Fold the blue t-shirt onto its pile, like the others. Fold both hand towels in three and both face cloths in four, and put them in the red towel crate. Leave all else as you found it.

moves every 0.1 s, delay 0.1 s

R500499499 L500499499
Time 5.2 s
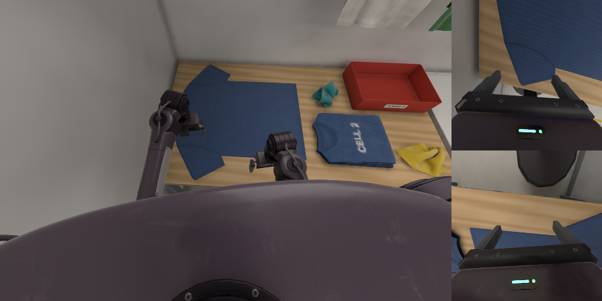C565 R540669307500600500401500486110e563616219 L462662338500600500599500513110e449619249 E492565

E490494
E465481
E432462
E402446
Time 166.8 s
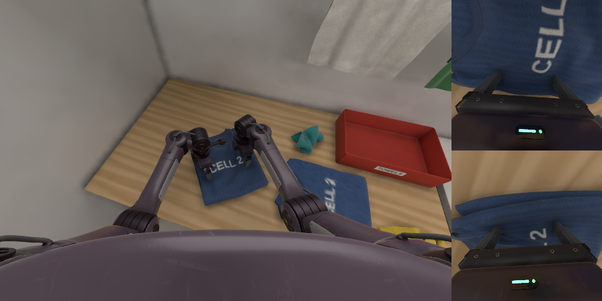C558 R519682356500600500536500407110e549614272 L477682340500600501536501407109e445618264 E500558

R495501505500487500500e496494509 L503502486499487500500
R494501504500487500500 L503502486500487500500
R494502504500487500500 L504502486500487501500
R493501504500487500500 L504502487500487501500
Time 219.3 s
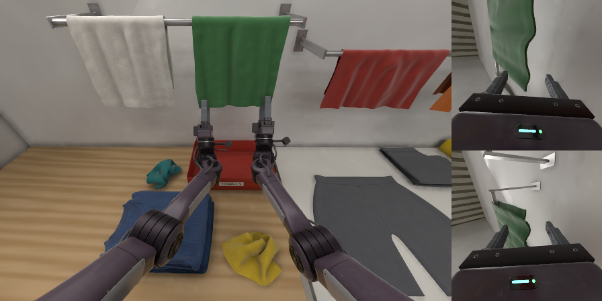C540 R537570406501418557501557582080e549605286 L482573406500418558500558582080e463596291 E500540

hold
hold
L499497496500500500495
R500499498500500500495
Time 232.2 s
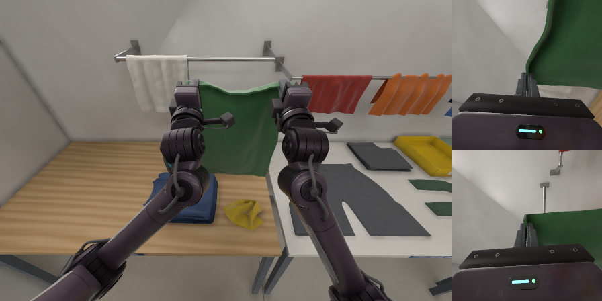C540 R539542370500479598500598521003e569620266 L481542370501480598500598520003e430611280 E500540

hold
hold
hold
hold
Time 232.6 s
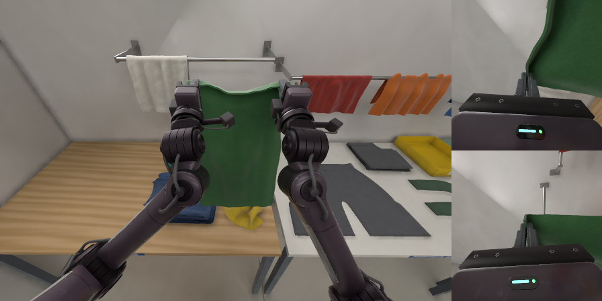C540 R539542370500479598500598521003e569620266 L481542370501480598500598520003e430611280 E500540

hold
hold
B501504500
B503509500
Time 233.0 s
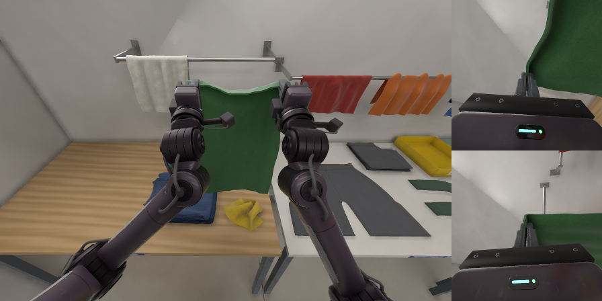C540 R539542370500479598500598521003e569620266 L481542370501480598500598520003e430611280 E500540

B505515500
B507522500
B510528500
B512533500
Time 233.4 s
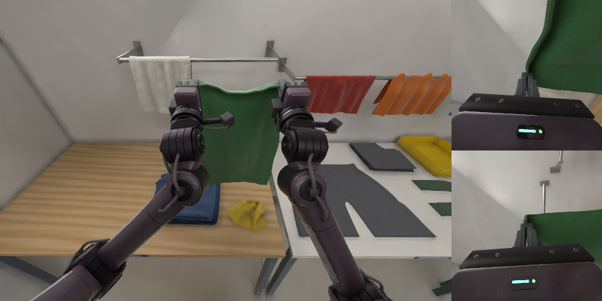C540 R538542370500479598499598521003e568620267 L480542370501480598500598520003e428611281 E500540

B513538501
B514543500
B516547500
B517551500
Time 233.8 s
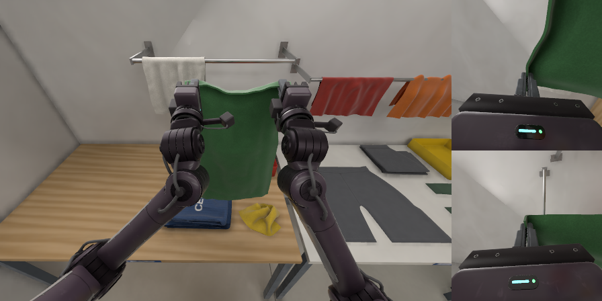C540 R538542370500479598500598521003e569620266 L480542370501480598500598520003e430611280 E500540

B519554501
B520557500
B521560500
B521563500
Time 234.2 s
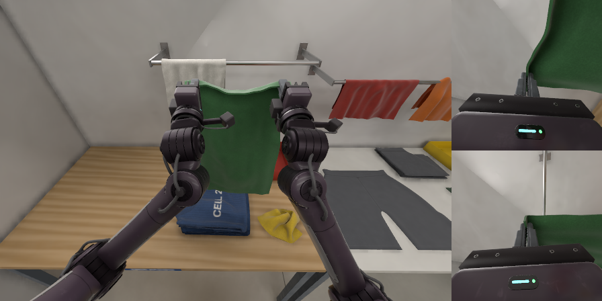C540 R539542370500479598500598521003e569620267 L480542370501479598500598521003e430611280 E500540

B522564501
B522564501
B522565500
B522565500
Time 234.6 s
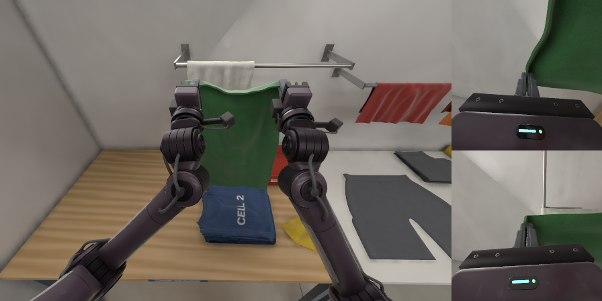C540 R539542370500479598500598521003e569620266 L481542370501480598500598520003e430611280 E500540

B522564500
B521562500
B520560500
B520557501
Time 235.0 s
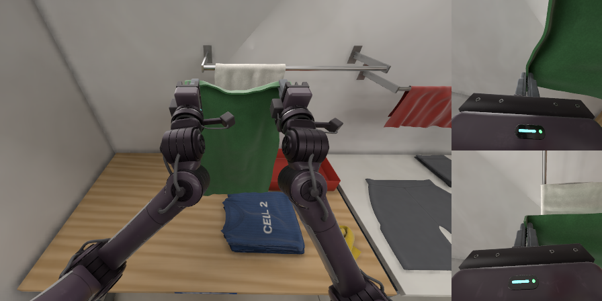C540 R539542370500479598500598521003e570620266 L481542370501480598500598520003e431611280 E500540

B519554501
B517551500
B516547500
B514542500
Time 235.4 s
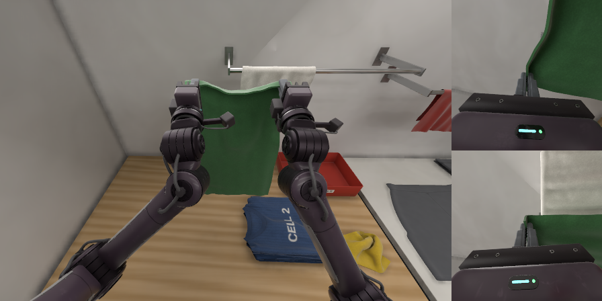C540 R539542370500479598500598521003e570620266 L481542370501480598500598520003e431611280 E500540

B513538500
B511533500
B509527500
B507520500
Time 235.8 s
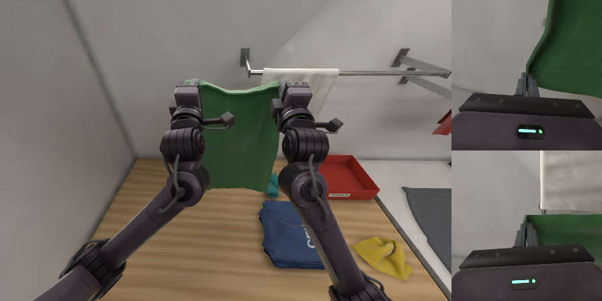C540 R539542370500479598500598521003e570620266 L481542370501480598500598520003e431611280 E500540

B505515500
B503509500
hold
hold
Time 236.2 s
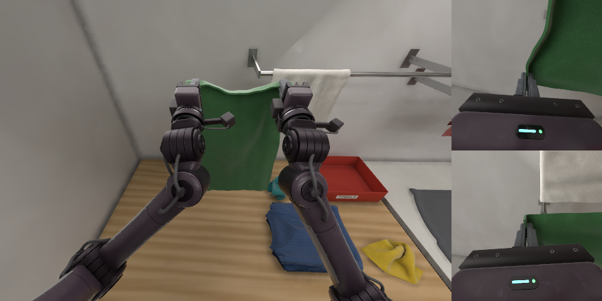C540 R539542370500479598500598521003e570620266 L481542370501480598500598520003e431611280 E500540

hold
hold
E500505
E500521
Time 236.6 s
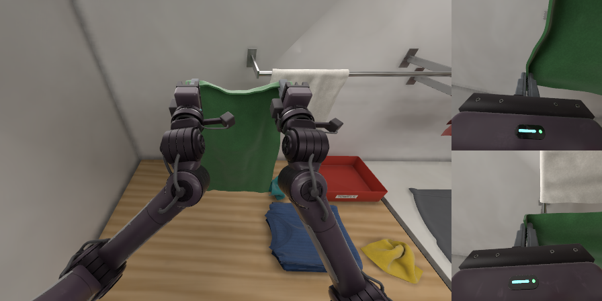C540 R539542370500479598500598521003e569620266 L481542370501479598500598521003e430611280 E500540

E500538
E500542
hold
hold
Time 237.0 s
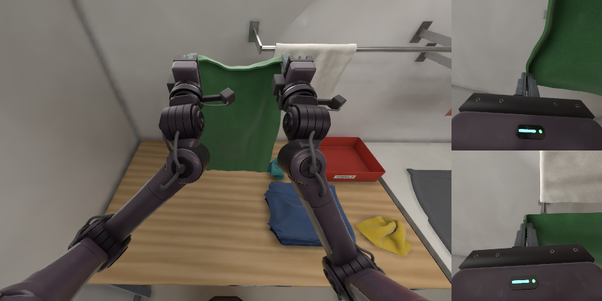C547 R539540372500479598500598521003e569617268 L481539372501480598500598520003e430608281 E500547

hold
hold
hold
hold
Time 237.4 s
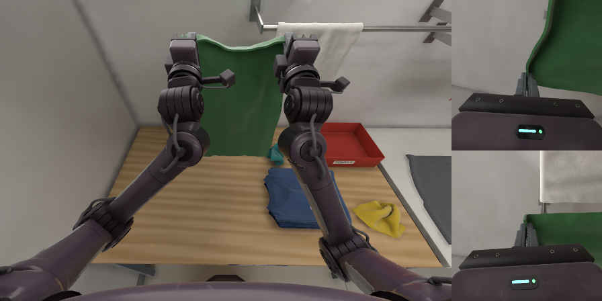C550 R539539372500479598500598521003e569616268 L481538372501480598500598520003e430607282 E500550

hold
hold
hold
hold
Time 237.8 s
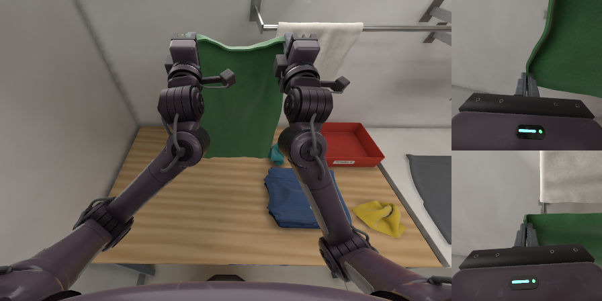C550 R539539372500479598500598521003e569616268 L481538372501480598500598520003e430607282 E500550

hold
hold
hold
hold
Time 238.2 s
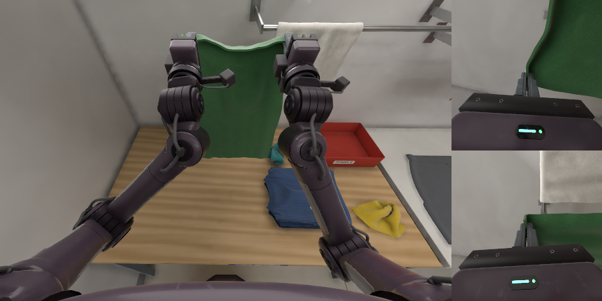C550 R539539372500479598500598521003e569616268 L481538372501480598500598520003e430607282 E500550

hold
hold
hold
hold
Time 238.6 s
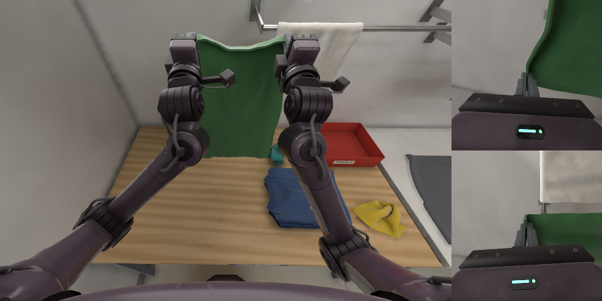C550 R539539372500479598500598521003e569616268 L481538372501480598500598520003e430607282 E500550

hold
hold
hold
hold
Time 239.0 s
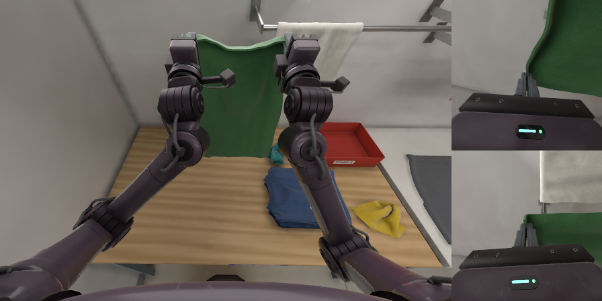C550 R539539372500479598500598521003e569616268 L481538372501480598500598520003e430607282 E500550

hold
hold
hold
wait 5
R498503500499499500500 L498503500499501500500
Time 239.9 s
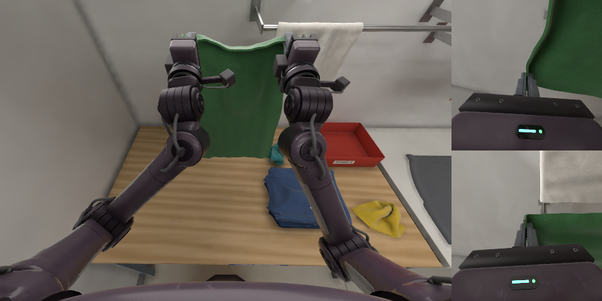C550 R539539372500479598500598521003e569616268 L481538372501480598500598520003e430607282 E500550

R496508502497498499500 L495508502497501500500
R492516505495496499500 L491515506495502500500
R489523507492494499500 L487523508492504501500
R486531508489493499500 L483531509490505501500
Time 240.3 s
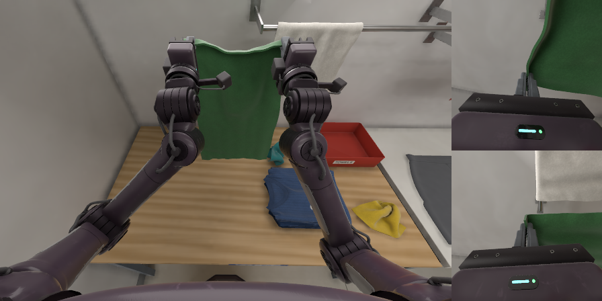C550 R537543374497483599500599517003e570617267 L478542374503484599500599516003e427608280 E500550

R484536508488492499500 L481536508488505500500
R485538505487492500500 L483539506486505500500
R488540503485493501500e486506492 L486540503486505500500
R492539501485495501500e484505493 L490540501486503500500
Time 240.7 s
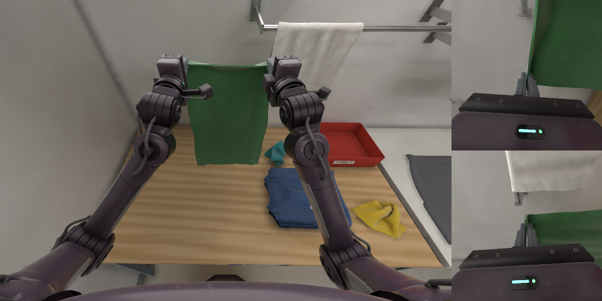C550 R531558378486501599500600499003e569619263 L471558378510502600500600498003e421613270 E500550

R495539498486497500500e485505493 L494539498485502500500
R499538493485498500500 L497538493485501500500
R500537486485499500500 L499537487485500500500
R500536477485500500500 L500536477485500501500
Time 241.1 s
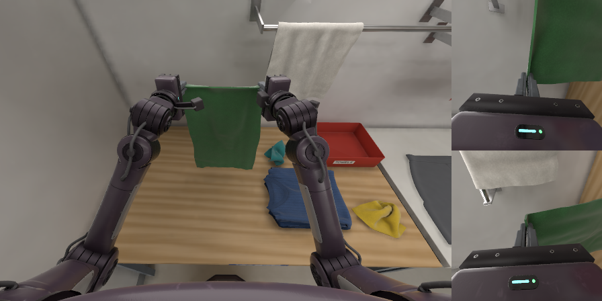C550 R528576377480523595500597476003e562621259 L468576378513523596500597476003e425618262 E500550

R501535470485501500500 L500535469484500501500
R501534467485500500500 L500534467485500500500
R500534468486500500500 L500534469486500500500
R500534470487501500500 L500534471487499500500
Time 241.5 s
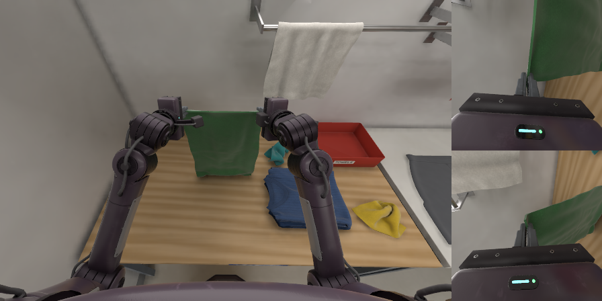C550 R528592366480544588499589455003e558624250 L468592367513545588499589455003e430623253 E500550

R500534471487501499500 L500533471488499501500
R500533471488501499500 L500533470488499501500
R499532469489502499500 L500532469488499501500
R500531468489502498500 L500531468489499501500
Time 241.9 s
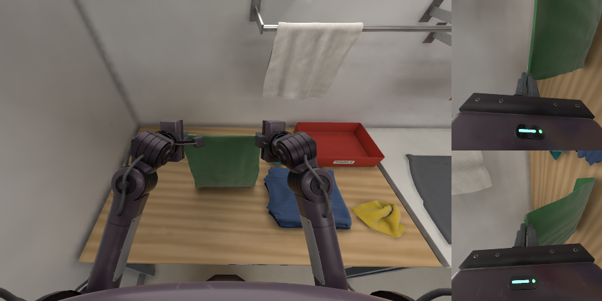C550 R528607353481560578499579439003e559626239 L467607354512561579499579439003e432625242 E500550

R501531468489501498500 L500531467489499501500
R500532468489502498500 L500532468489499501500
R499531468489502498500 L500531468490499501500
R500531468489501498500 L500532468490499502500
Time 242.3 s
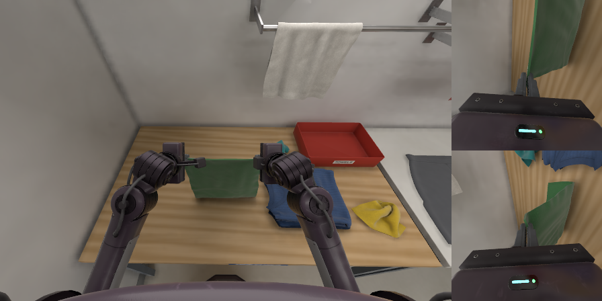C550 R528622340485572568499568427003e569625230 L467621340510573568499568427003e429625231 E500550

R499532468489502498500 L500532468489499502500
R499532468490502498500 L499531468489499501500
R500531468490501498500 L500531468490499501500
R500531467490501498500 L501531468490499502500
